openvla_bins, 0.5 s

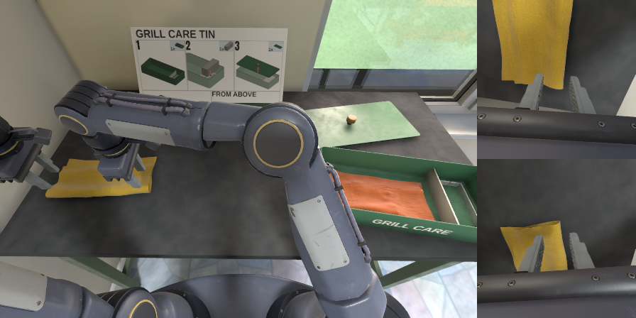R -245 40 561, 0 55 84, 2 84 -55, 35. L -462 43 558, 0 55 84, 2 84 -55, 36. Base. Head 0 52. Camera 1378, 0 -62 -78

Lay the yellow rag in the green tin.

130 128 128 128 128 128 82 130 127 127 128 128 128 83 128 154 128 128 128
